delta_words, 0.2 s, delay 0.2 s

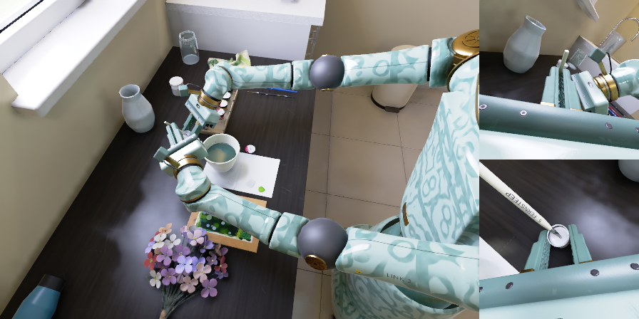R -171 672 591, -54 76 -36, -55 0 84, 28. L -185 562 516, -39 0 92, 87 -34 37, 4. Camera 696, -1 80 59, 100 1 0

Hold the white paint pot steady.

R down 1 tipaway 0 close 2 L right 0 cw 1 open 40
